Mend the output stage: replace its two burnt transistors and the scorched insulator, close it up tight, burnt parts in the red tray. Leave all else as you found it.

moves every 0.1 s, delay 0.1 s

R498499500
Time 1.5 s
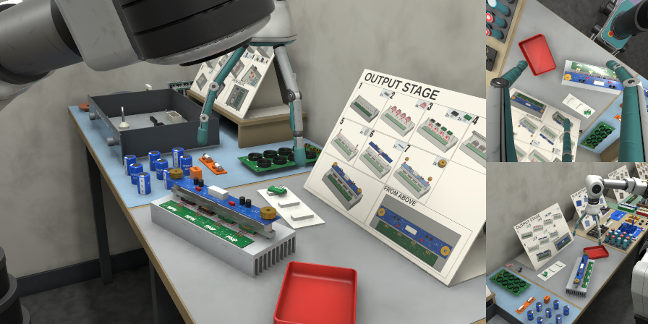C521 R509561424500600500454500589175t500404700i583548700m417548700e490502339

B500505504
B501517512
R498498503 B502533523
B503547532
B503554537
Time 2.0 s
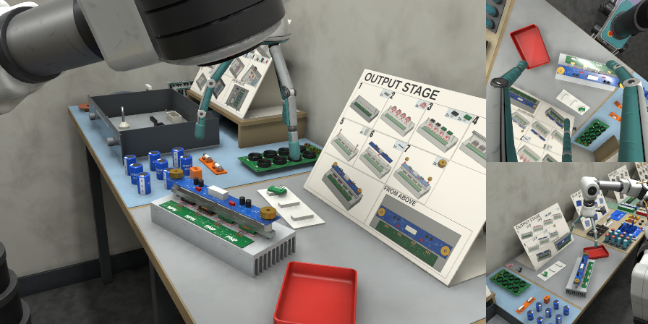C521 R506561437499600501450499586175t500404700i583548700m417548700e491501349

B503553537
B502544533
B502530524
B501513512
R505502491
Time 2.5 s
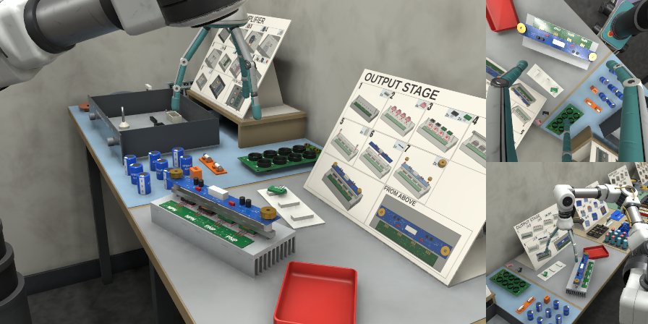C521 R491560476500600499440501580175t500404700i583548700m417548700e489501386

hold
hold
hold
hold
hold
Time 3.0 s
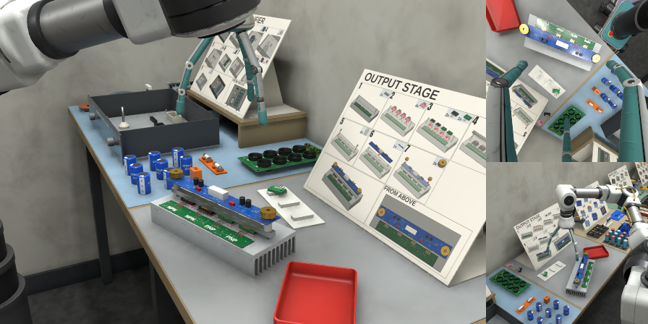C521 R494561473499600500440499580175t500404700i583548700m417548700e489502386

hold
hold
hold
B500500500
hold
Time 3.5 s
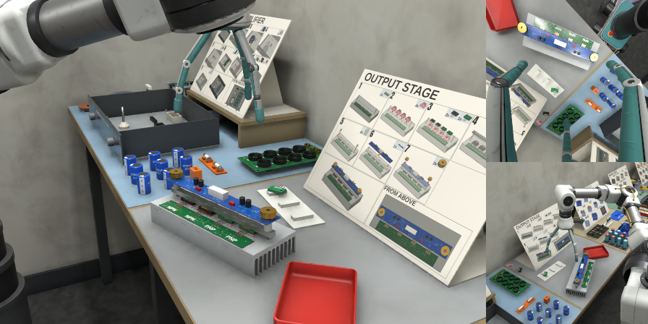C521 R493561474500600500440500580175t500404700i583548700m417548700e489502386

hold
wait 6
R495499500t500502500i499499500m501499500
R492499500t500507500i494497500m506497500
R488499500t500512500i490494500m510494500
R484499499t500511500i490495500m510495500
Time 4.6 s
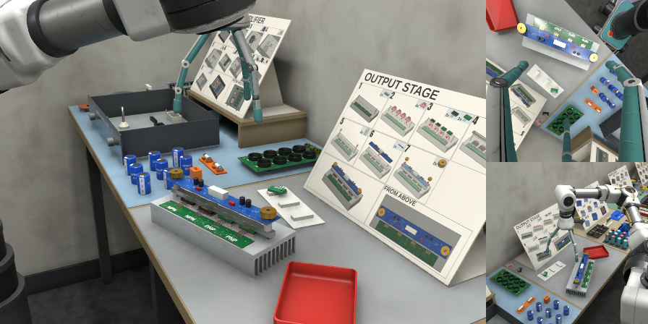C521 R492561474500600500440500580169t500409700i579545700m421545700e489502386

R481500499t500511500i491495500m509495500
R478502498t500511500i491495500m509495500
R477505499t500511500i491494500m509494500
R476508498t500511500i491494500m509494500
R477511498t500511500i491494500m509494500
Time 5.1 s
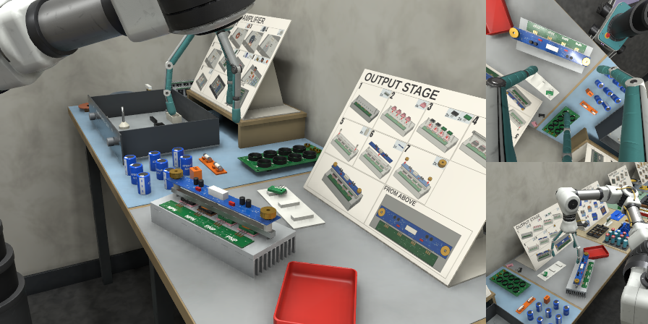C521 R484562473500600500440500580131t500429700i563536700m437536700e488502386

R478513498t500511500i490495500m510495500
R480515499t500511500i490495500m510495500
R481517499t500511500i490495500m510495500
R482518499t500511500i490494500m510494500
R483519499t500512500i490494500m510494500
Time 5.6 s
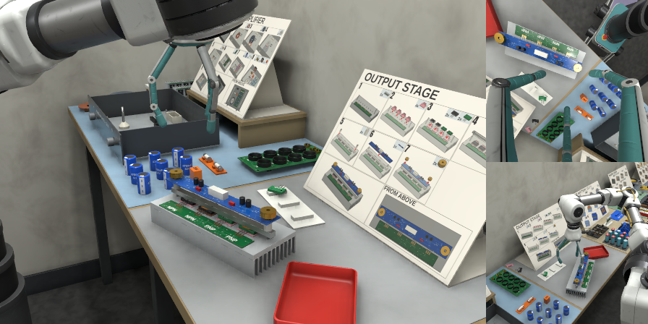C521 R475569472500600500440500580095t500447700i547528700m453528700e489504385

R484519499t500512500i490494500m510494500e500506497
R485520500500499500500t500512500i490494500m510494500e500504498
R487520500t500512500i490494500m510494500
R488520500t500512500i489494500m511494500
R490518499t500506500i491495500m509495500
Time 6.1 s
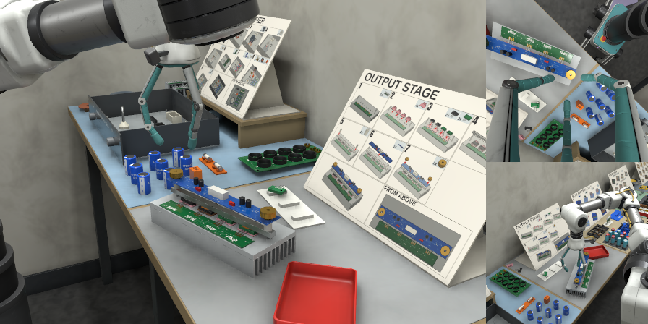C521 R469578472500600500439500580057t500467700i531518700m469518700e490506386

R490516499t500503500i495497500m505497500
R492512500t500504499i496498499m504498499
R493510500t500501500i499499500m501499500
hold
R498502500
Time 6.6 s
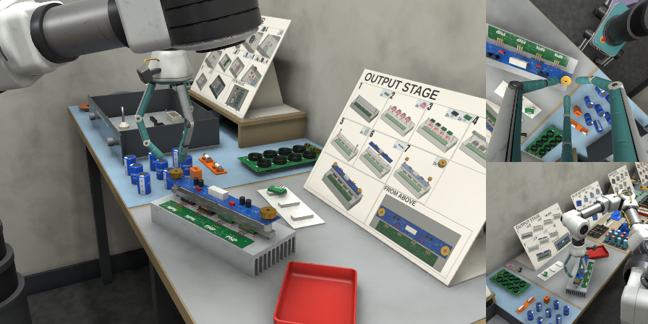C521 R466585471500600500439500580041t500474699i524514700m476514700e490507387

hold
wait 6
R497498501
hold
hold
hold
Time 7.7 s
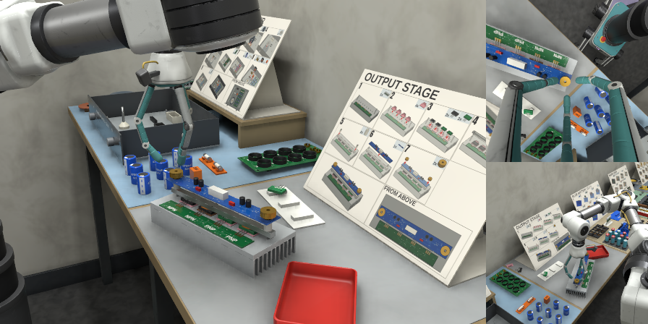C521 R465585472500600500439500580042t500473700i524514700m476514700e490507387

hold
R499500500500504500500t500502499i498499499m502499499
R500501498500512500500t500511497i486492496m514492496
R501503497500519499500t500502500i498499500m502499500
R500504497500519499500t500507499i492495498m508495498
R499505498500512500500t500497502i505503502m495503502
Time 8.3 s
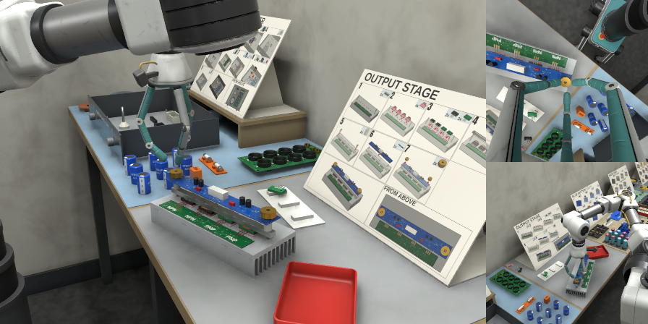C521 R466586471500600500449500586024t500480698i516509698m484509698e490508386

R499505500t500498501
R499506500500501500500
R499505500
R498505500
R498505500
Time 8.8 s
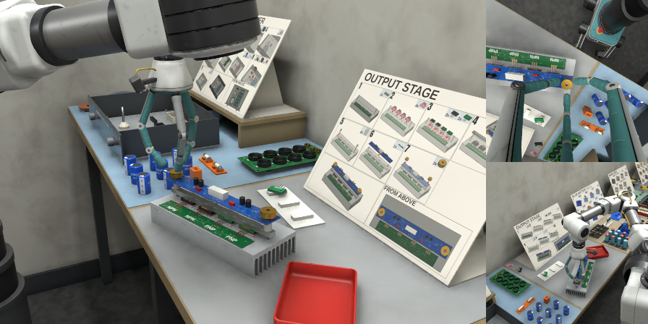C521 R466589470500600500458500591033t500477700i520512699m480512699e490509386

R498506501
R498506501
R499505501
R499505500
R499505500
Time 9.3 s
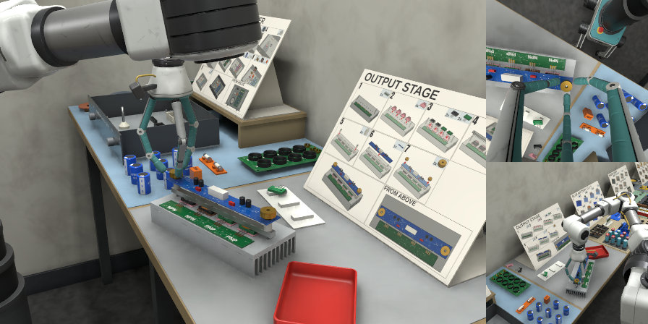C521 R466591471500600500458500591034t500477700i520512699m480512699e491510386

R498505500e498501497
R498505500
R498505501
R499506500
R499504500
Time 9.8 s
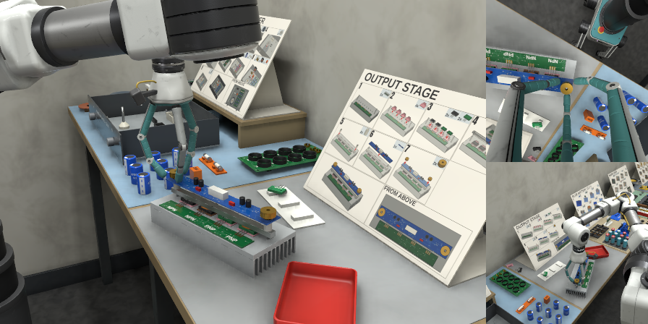C521 R466594471500600500458500591034t500477699i520512699m480512699e491510387

R499499500
hold
Rt500498501
hold
hold
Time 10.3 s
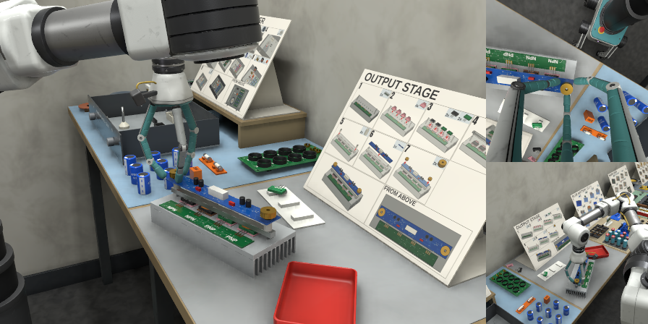C521 R466594470500600500458500591033t500477699i520512699m480512699e491510387

hold
R499498501
R499497501
hold
R499497501
Rt500501500
Rt500506500i496498500m504498500
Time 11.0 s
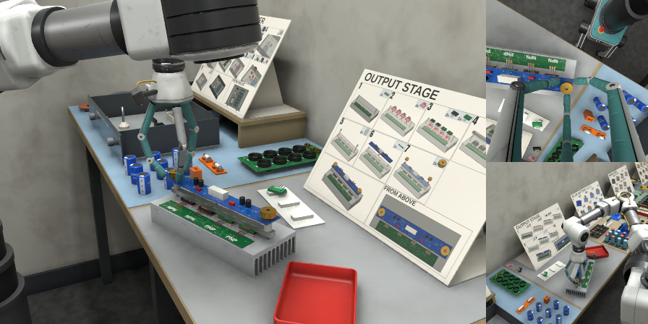C521 R466593471500600500458500591034t500476700i520512699m480512699e491510386

hold
R498499500t500506500i496498500m504498500
Rt500506500i496498500m504498500
Rt500501499i496498500m501500500
Ri496497500
Rt500507498i496497498m506496498
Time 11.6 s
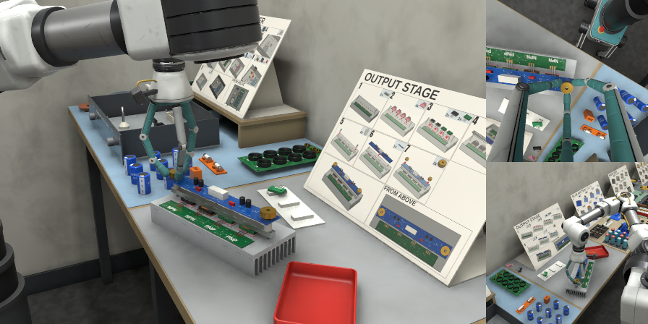C521 R466593471500600500458500591023t500482700i515508700m483510700e491510386

Rt500512497i491495496m512493496
Rt500512497i490495496m513492496
Rt500512496i489494496m513492495
Ri488493496m514492495
Rt500513496i487493495
Rt500514496i486492495m516490494
Ri485492495m517490494
hold
Ri485492494
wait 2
R498499501500475500500
R499499501500451500500
R499499501500432500500e499504493
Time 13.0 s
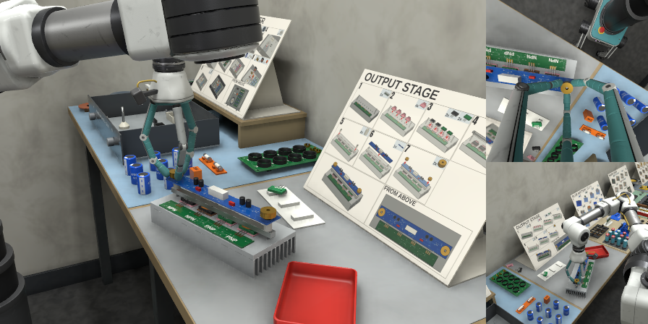C521 R466593470500600500445500584021t500484700i513509699m483508700e491511386

R500498501500427500500i488490495m519494494
R500498502500425500500
R500498502500425500500e499503495
R499499502500425500500i487489495m519494494
R499498502500425500500
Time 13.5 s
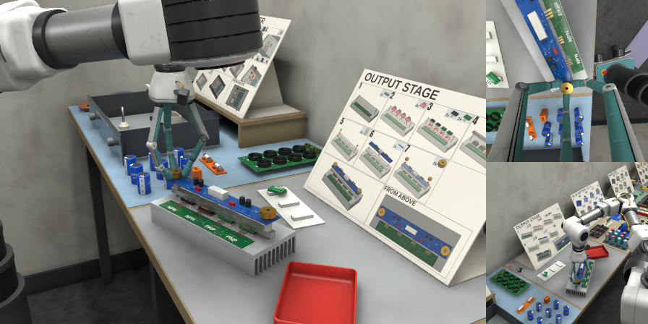C521 R467593470500600500400500490021t500484699i513509699m483508700e491512386

R498499502500425500500e500503496
R498499502500425500500
R498498502500426500500i485490494
R498498501500426500500e499505497
R498499501500426500500
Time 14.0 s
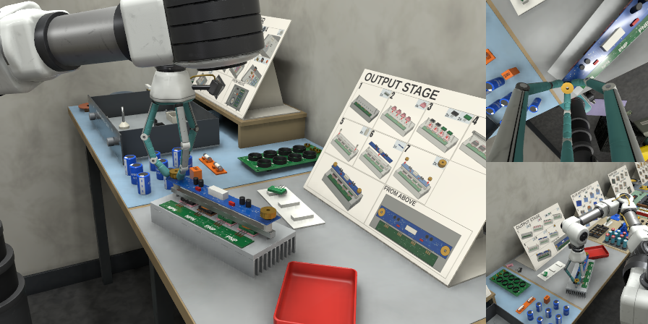C521 R467593471500600500455499411020t500485699i515508700m485510700e492513387

R498499501500426500500t500510497i486491495m514492495e499503496
R498499501500426500500t500508498i489493496m512494496
R498498501500426500500e498501496
R497499501500426500500m514494495
R497499501500426500500
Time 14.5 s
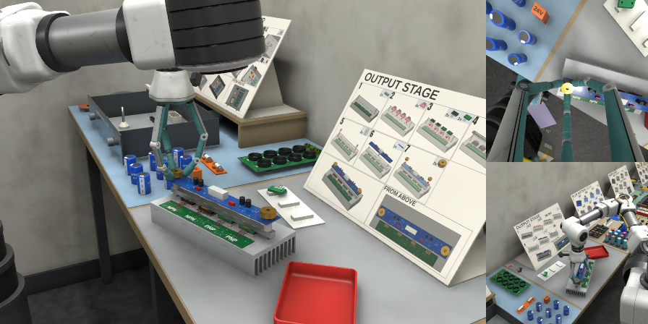C521 R467593471500600499570500428021t500485700i514509700m484510700e492513388

R497499500500426500500
R498499500500426501500i488491495m515493495e498505495
R498499500500426500500t500510497i487490495m517492494
R498499500500426500500i486490494m518491494e498502494
R498499500500426500500t500511496m519491493
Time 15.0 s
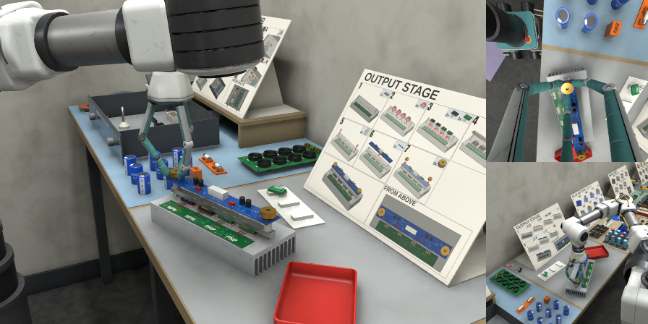C521 R466593471500600500595500532021t500485700i513509699m483510700e492515387

R498499500500426500500t500512496i486489494m519492493
R499498500500426500500e497502495
R499498500500430500500i486490494
R498499500500451500500
R498499501500474500500
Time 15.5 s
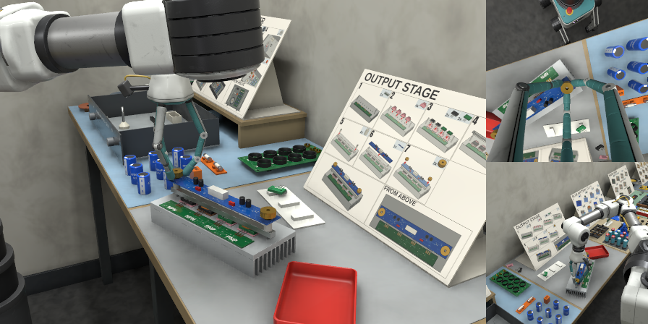C521 R466593471500600500516500599021t500484700i514508699m483509699e492515386

hold
hold
hold
R498499501500526500500t500510497i489493495m514495495
R499499501500551500500t500503499i496498499m505498499e498498495
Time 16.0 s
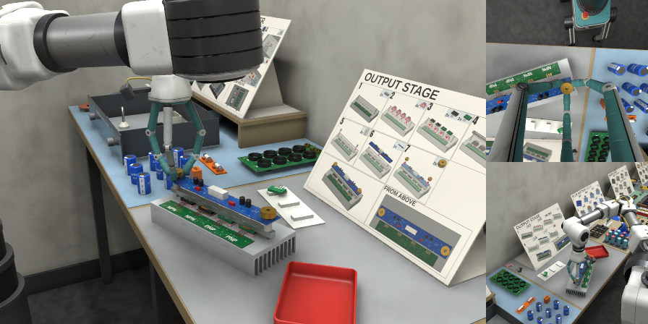C521 R466593471500600500503500600021t500484700i514508699m484509699e492516387

R499499501500569500500t500499500i500501500m499500500
R499498502500573499500t500499500i500501500m498499500
R499499501500574499500t500498500i500501500m497500500
R499499501500574499500t500498500i501502500m497501500e499500496
R499499500500574500500t500497500i503502500m497502500
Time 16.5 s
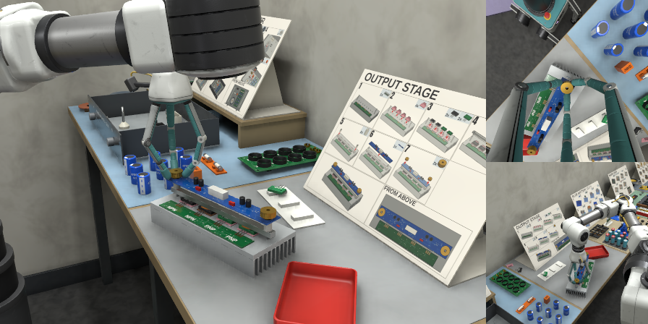C521 R466593471501600500587500550026t500481700i516509699m482510700e492515387

R499499500500574500500m499501500e498499495
R499499500500574500500t500498500m501500500
R499499501500574499500e498497495
R499498501500574499500
R498498500500574499500i501500500
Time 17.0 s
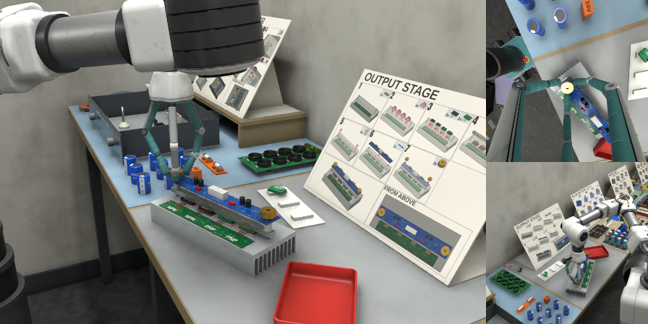C521 R467593471500600499583500443031t500478700i518511699m481511700e492513387

R498500500500574500500e498499495
R499500500500574500500
R499499500500573500500
R498498500500573499500e498499494
R498498500500574499500
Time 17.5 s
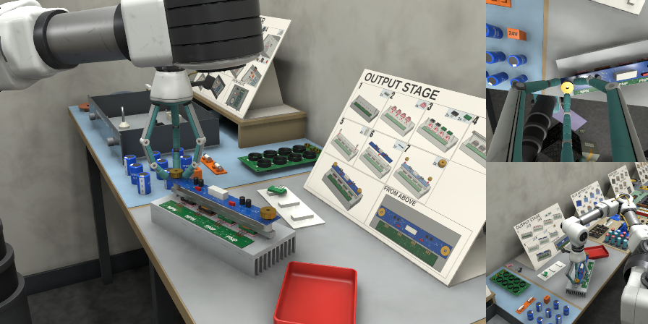C521 R466593471499600499485499401031t500478700i519511700m481511700e491513387

R499499501500574499500
R499499501500574500500e498499495
R499499500500574500500
R498499500500574500500
R498499500500574500500e498500496
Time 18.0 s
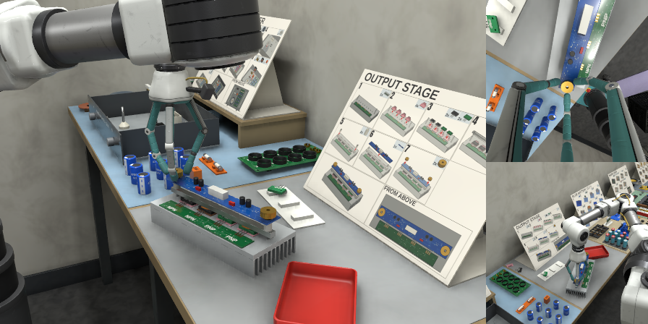C521 R466593471499600500408500460031t500478700i519511700m481511700e491512386

R499499501500574500500
R499499501500574500500t500504500i497499500m502498500
R498499501500574500500t500506500i496498500m504497500
R499499500500569500500t500506500i496498500m504497500
R498499500500549500500t500500499i496497500m505498500
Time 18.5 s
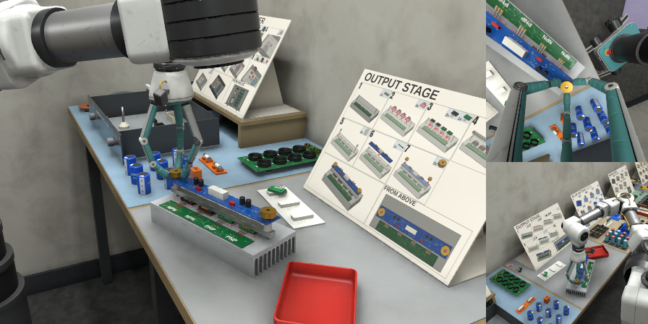C521 R466593471500600501424499565026t500481700i517510700m483510700e491512386

Rt500500499i499500500m505498500e498494498
Rt500505499i498499499m502499499
Rt500510498i493497498m507495497
Rt500513497i489493496m511492496
R498498500500496500500t500513496i488493496m513491495
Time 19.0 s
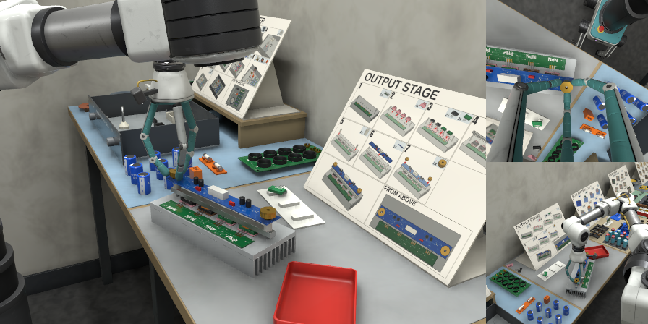C521 R466593471500600501458499591022t500482700i514509699m485509700e491511386

R499498501500475500500t500511496i490494496m511492495e499500496
R499498501500452500500
R499498501500434500500t500511497i492493497
R498498501500428500500i492491496m512494496e499503496
R498498501500426499500
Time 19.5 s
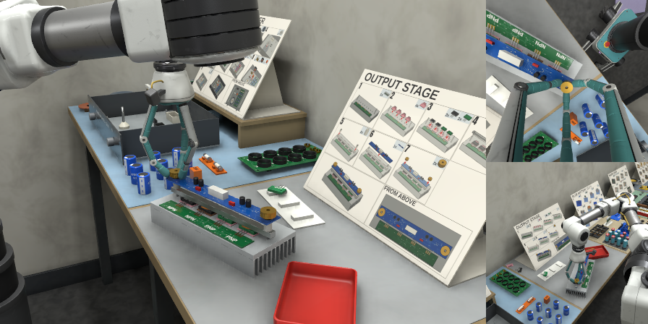C521 R466593471499600500422499563021t500482700i513510699m485507699e491511386

R498498501500426499500t500513496i490490495m514494495
R498499501500426500500t500514496i488489495m515493495
R499498500500426500500t500515495i486488494m515492494e499502496
R499498500500426500500
R499498501500426500500
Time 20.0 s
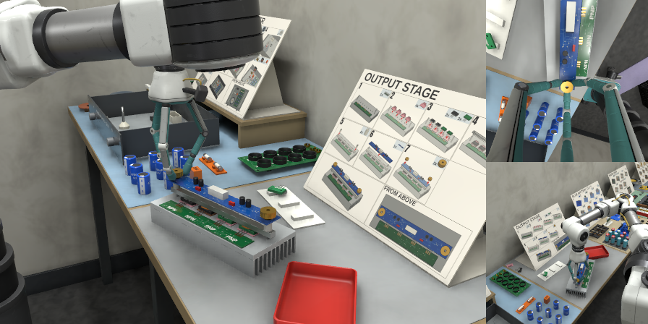C521 R466593471499600500410499457021t500483700i514509699m486508699e491512387

R498498501500426500500e499503496
R498498501500426500500
R498498501500426500500
R498498501500426500500e499503496
R499498501500426500500
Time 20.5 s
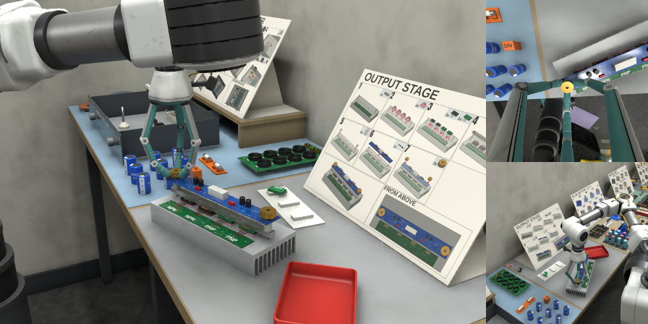C521 R466593471500600499510499401020t500483699i515510699m486509699e492513387

R498498501500426500500t500513496i487486494m516491494
R498498501500426500500e499504495
R499498501500426500500
R499498501500426500500e498503494
R498498501500426500500
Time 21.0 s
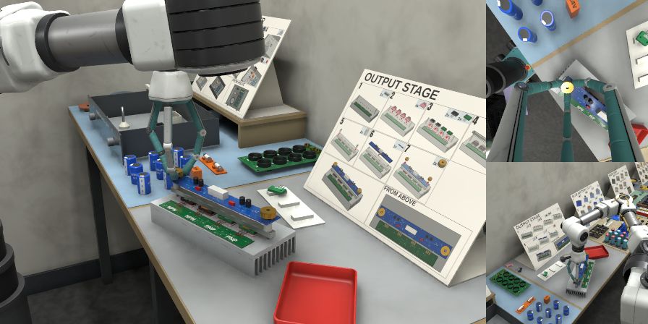C521 R466593471500600499590499456021t500483699i514510699m486509699e492514387

R498498501500426500500e498502494
R498498501500426500500
R498498501500426500500i487485493e497501494
R498498501500426500500
R498498501500426500500
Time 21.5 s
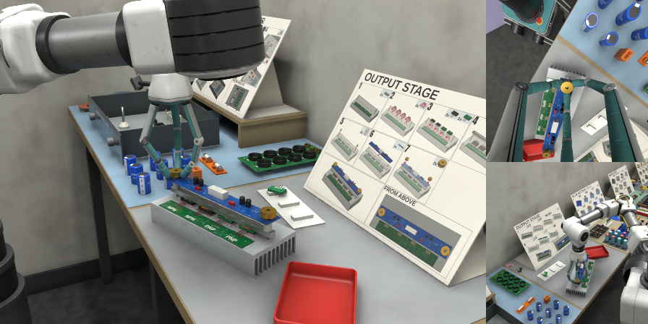C521 R467593471501600500571499570021t500483699i514509699m486508699e492515387

R498499501500430500500
R498498501500451500500
R497498501500475500500
hold
hold
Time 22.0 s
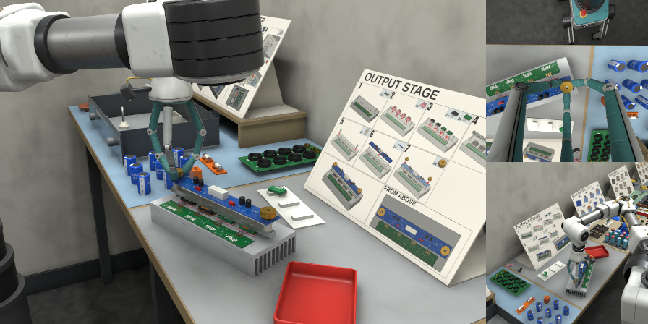C521 R467593471500600501504499600020t500482699i514508699m486508699e492516386

hold
R498498500500525500500t500511497i491490496m513495495e497496496
R498498500500550500500t500504499i497497499m504498499
R497498500500569500500t500499500i500501500m499500500
R497499500500574500500i500502500m498498500e499501496
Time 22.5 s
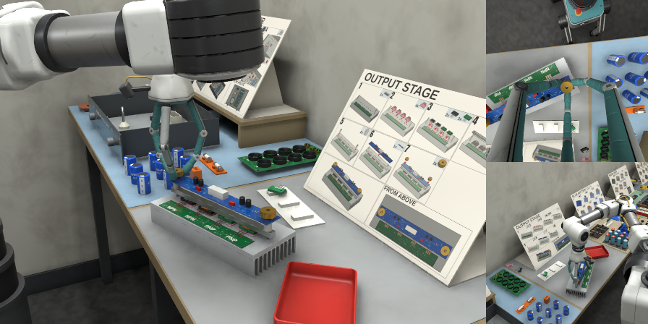C521 R467593471501600500537499593022t500482700i516507699m486510700e492515387

R498499500500574500500t500498500i501502500m498498500
R499499500500574500500t500497500i502502500m498498500e498497495
R499498500500574500500t500497500i502502500m498500499
R498498500500574500500
R498500500500574500500
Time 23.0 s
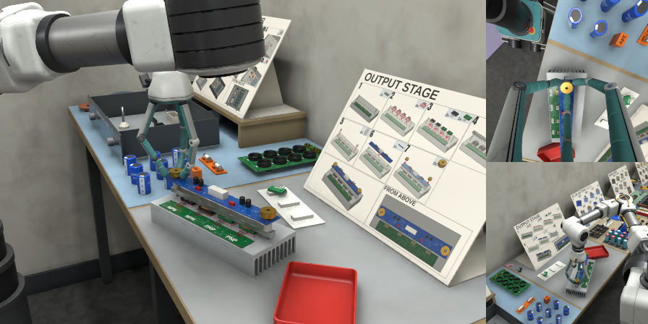C521 R466593471500600500600500507029t500478700i518510699m482510699e492514387

R499499501500574500500m499501500e498499497
R499499500500574500500i501500500
R499498500500574499500
R499499500500574499500e498499496
R499499501500574499500
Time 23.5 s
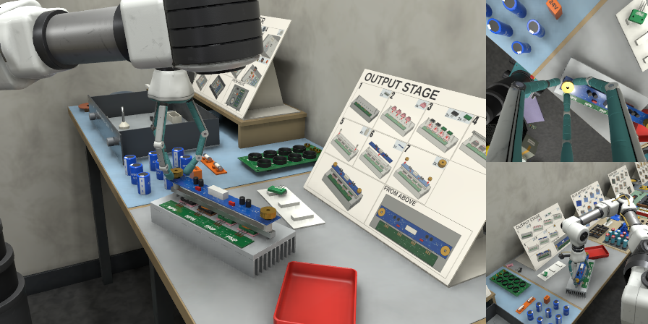C521 R466593471500600499559500419031t500478700i519510699m481511699e492514387

R499499501500573500500i500501500
R498499500500573500500e498499495
R499499500500574500500
R499499500500574500500
R498499501500574500500e498499495
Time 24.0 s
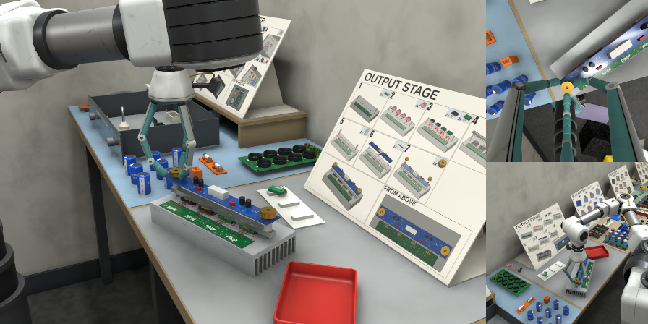C521 R466593471499600500444500417031t500478700i519511699m481511699e491513386

R498499500500574500500
R498499500500574500500
R499499500500574500500e499499496
R499499500500574500500
R499498501499574500500t500503500i498498500m502499500
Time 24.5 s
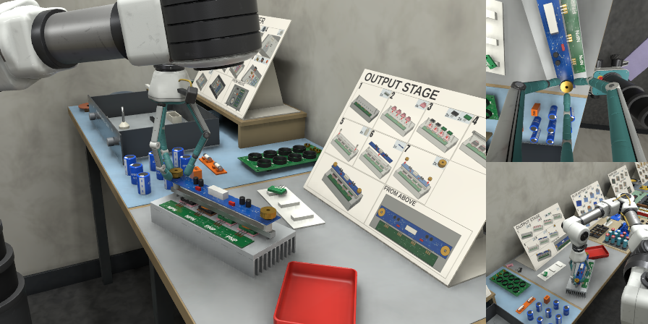C521 R466593471499600501401499515031t500478700i519511699m481511699e491511386

R498499501499574500500t500505500i496497500m503498500e499498498
R498499500500569500500t500505500m503498500
R498499500500549500500t500501499i496498500m503498500
Ri499500500m503498501
R499499501500508500500t500504499i497499499m503498499
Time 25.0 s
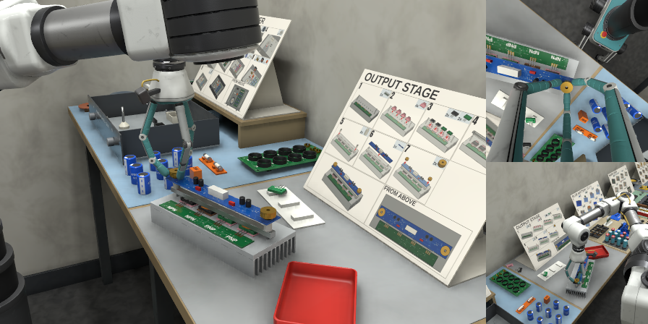C521 R466593471500600501456499590024t500481699i516508700m484509699e491511386

Rt500510498i491495497m508495497
Rt500513497i486492495m512493495
R498499500500496500500t500510497i489494496m509494496
R498499501500475500500i490493496e499501496
R498498501500451500500m509494496
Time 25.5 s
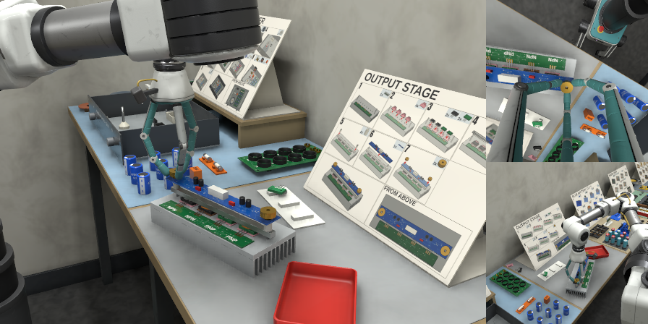C521 R466593471500600500456499590021t500482699i514509699m485509699e491511386

R499498501500434500500i490492496m511494496
R499498501500428500500t500511497i490491496m512494496e499503496
R499498501500427499500t500512496i488490495m513494495
R498498501500426499500t500513496i486489494m514493495
R498499501500426500500m514492495
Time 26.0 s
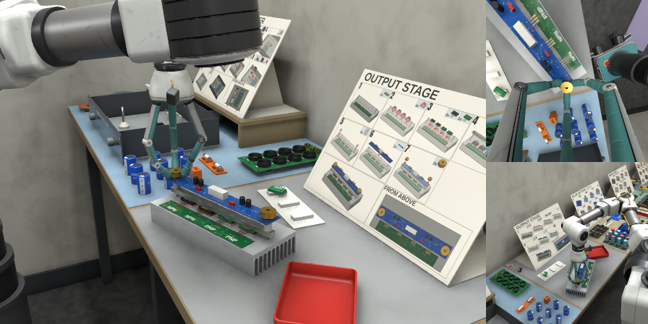C521 R466593471500600500401500513021t500482699i515508699m486508699e491512387

R499498501500426500500m513492495e499503496
R499498501500426500500
R498498501500426500500
R498498501500426500500e499503496
R498498501500426500500
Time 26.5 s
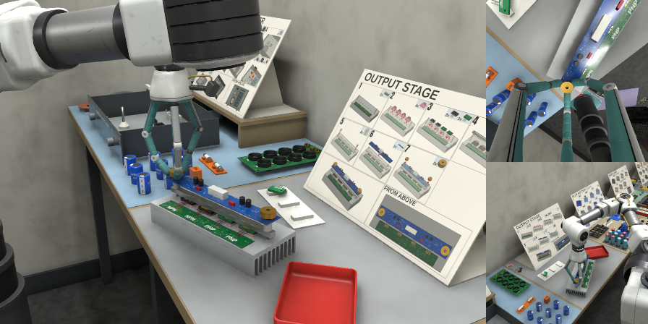C521 R466593471500600500437499423021t500483699i515509699m486509699e491513387

R498498501500426500500e499503495
R498498501500426500500
R498498501500426500500e498501495
R498498501500426500500
R498498501500426500500
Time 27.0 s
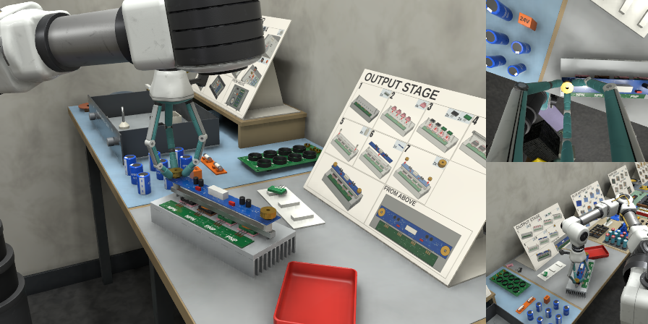C521 R467593471500600500552500415021t500484699i515509699m485509699e492513387

R498499500500426500500t500511497i486487494m515491494
R498498500500426500500e498505494
R498498500500426500500
R498498501499426500500i485490494e499501496
R498498501499427500500
